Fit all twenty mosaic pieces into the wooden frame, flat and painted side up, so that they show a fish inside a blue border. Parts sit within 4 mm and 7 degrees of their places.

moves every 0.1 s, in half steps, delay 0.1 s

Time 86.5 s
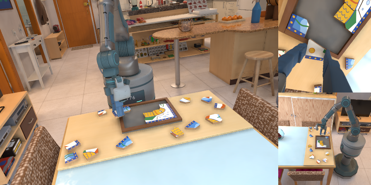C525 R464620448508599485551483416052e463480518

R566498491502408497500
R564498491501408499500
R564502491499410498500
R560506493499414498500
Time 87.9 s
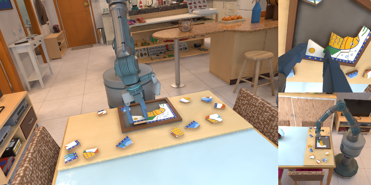C525 R490623444518598505596482520052e472489506

R499508504
R500508502
R500506500
R502506498
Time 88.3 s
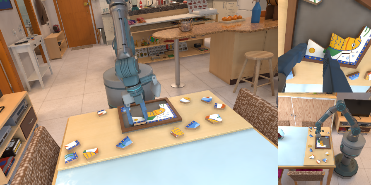C525 R489625444517598505596483520052e473489505

R504504501500500500510
hold
R500498502500500500504
hold
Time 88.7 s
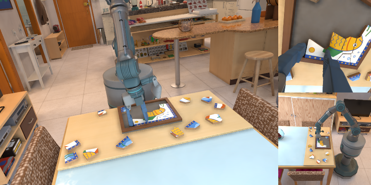C525 R490626444517598505596483520061e473490504

hold
hold
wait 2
R500494502
R500488502
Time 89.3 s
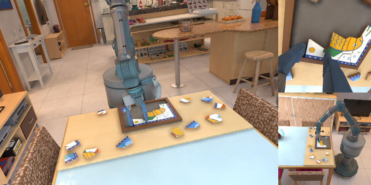C525 R490626444517598505596483520056e473490504

R500480502
R498474500500496500504
R487472493500486500500
R473476484500474500500
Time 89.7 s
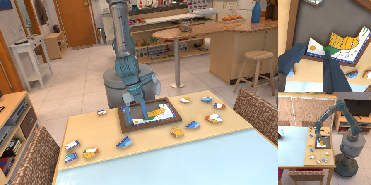C525 R489622444517598505596483523056e473489506

R452486469500452500500
R432494457500432500500
R416496449500418500500
R407498445500412500500
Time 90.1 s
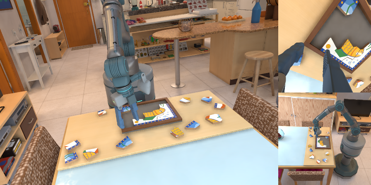C525 R477620436514598512578482559060e468492502

R404498443500408500500
R405498440500406500500
R406500441498406501500
R406502442499408503500
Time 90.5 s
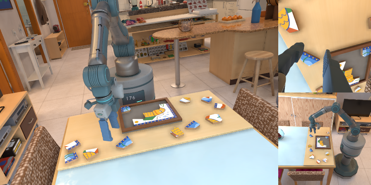C525 R456620423505598519521481596060e461502492

R408502441498410502500
R412506444498412502500
R424508455498426502500
R443508464499442502500
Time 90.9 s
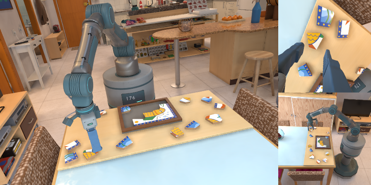C525 R436621410493598518457481588060e455513485

R466506479498464503500
R485504490498482503500
hold
hold
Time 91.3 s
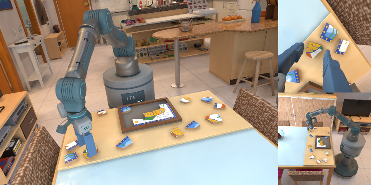C525 R429623406488598515437481576060e452518482

hold
hold
R502498501
R502502501
R503512503498500499500
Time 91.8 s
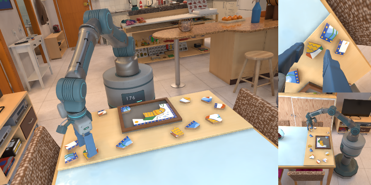C525 R429623406488598515438481576060e452518482

R503518503
R502518501
R502516501
R502510501
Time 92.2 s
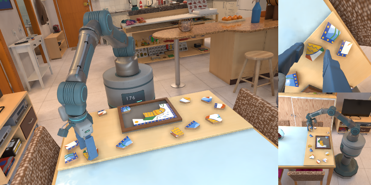C525 R430627406489598515438482576060e452520481

R502504501
R502500501
hold
R500498503500500500487
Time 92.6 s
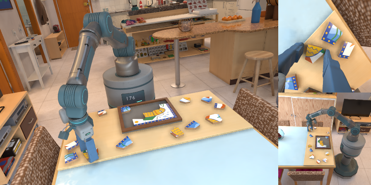C525 R430629406489598514438482576060e452521480

hold
hold
hold
hold
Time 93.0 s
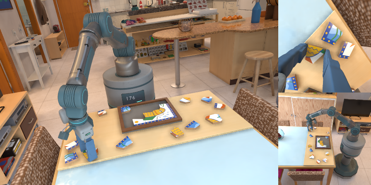C525 R430629406489598515438482576051e451521480

R502496504500500500495
hold
hold
hold
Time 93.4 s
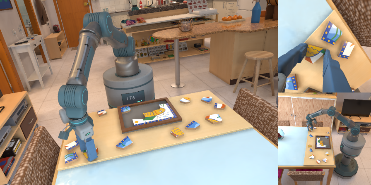C525 R430629406489598515438481576050e451521480

R502490501
R502482501
R502472501
R503466503499504502500
R509464508499514502500
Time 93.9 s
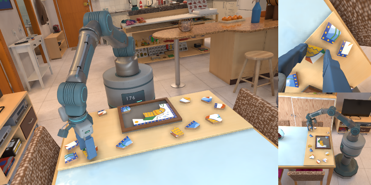C525 R430626406489598515438481576050e452520481

R517468514500526500500
R529480524501546498500
R540488531500566500500
R549494536500582500500
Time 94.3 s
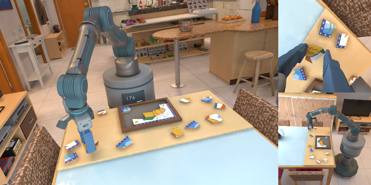C525 R433620408491598516455482587050e453515483

R554496540501590498500
R554496542500592498500
R554496542500592498500
R556496540500594500500
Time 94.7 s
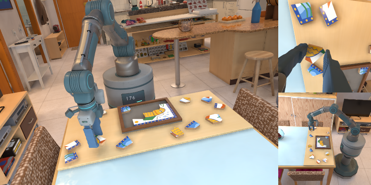C525 R444620416502598518518482597050e455509488

R556496541502594499500
R555496541501592497500
R554496540499592498500
R554496541500592500500
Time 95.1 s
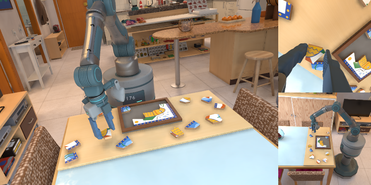C525 R456620425513598512577482561050e457500494

R555496541500592500500
R554496539500592500500
R555496540500594498500
R553498540500594498500
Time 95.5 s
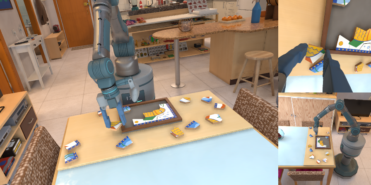C525 R468620433517599501599483497050e462491503

R552500540500592500500
R553502539500590500500
R551506539500586500500
R544508533500574500500
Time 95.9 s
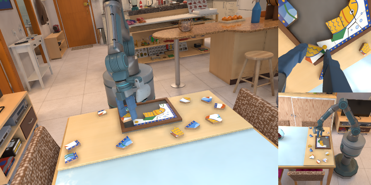C525 R480620442513599489573483433050e469484512

R533508526500556500500
R519508516500534500500
R509504509500518500500
R503502503
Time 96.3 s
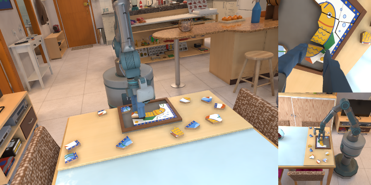C525 R487622447507598484538483409050e474483515

hold
R499498502
hold
hold
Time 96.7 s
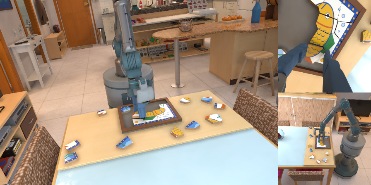C525 R487623447507599484535483408050e475483514

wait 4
R497500503
R497504503498502499500
R499506502
R499508502497500501500
R500508500
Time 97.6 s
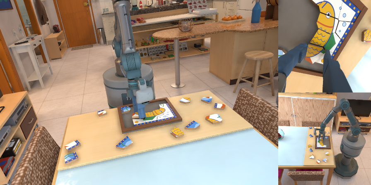C525 R487624447507598483535482408050e475483514

R503504499
R503502499500500500510
hold
R499498502500500500503
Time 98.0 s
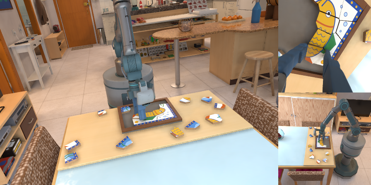C525 R487626447506598483535482408052e475484512

R499498502
hold
hold
hold
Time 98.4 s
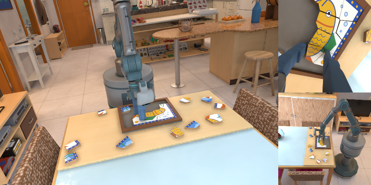C525 R487626447506598483535482408055e475484512

hold
R501492503
R501488503
R499480502
R496476499500496500507
R485474494500488500500
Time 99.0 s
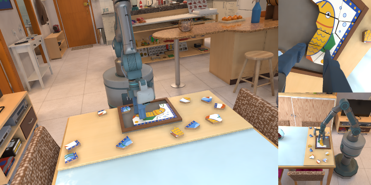C525 R487624447506598483535482408055e475483514

R470478488500476500500
R444484478500456500500
R421492470500438500500
R404498461500424500500
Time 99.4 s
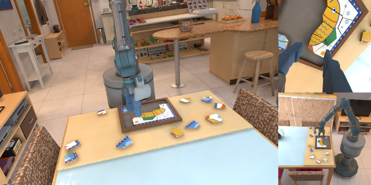C525 R481620444509598485552482417062e470482515

R397498459500416500500
R393498458500414500500
R393498459500414500500
R395498458501414502500
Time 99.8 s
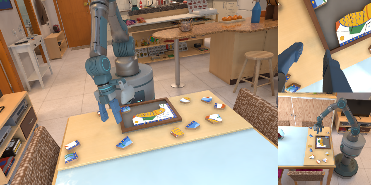C525 R458620435517598493590481462062e457488507

R395500457499414502500
R397504459498416502500
R401506461500420502500
R418508467500432502500
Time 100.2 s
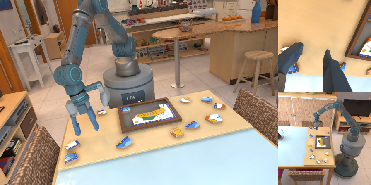C525 R435620426518598505595481524062e445500497

R437510475499446502500
R462506485499466502500
R482502495499484502500
R496500499
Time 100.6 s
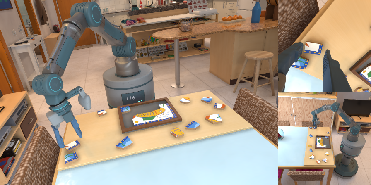C525 R420623420515598512577480560062e438511490

hold
hold
hold
hold
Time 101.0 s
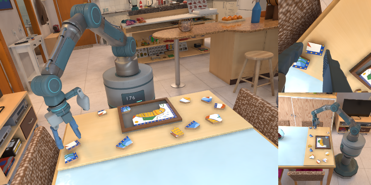C525 R419623419514598512576481562062e438511490

hold
R502496501
R504496501
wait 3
R499506502499500502500
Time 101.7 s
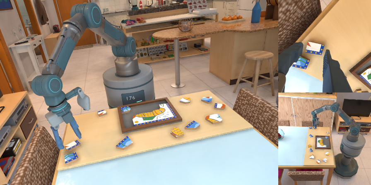C525 R420623419514598512576481562062e439511490

R499514502
R500520503
R500518503
R500514503
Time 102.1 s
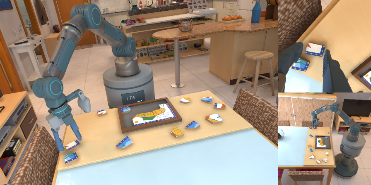C525 R420626419514598512576482562062e438513489

R502508501
hold
hold
R500496503499500502488
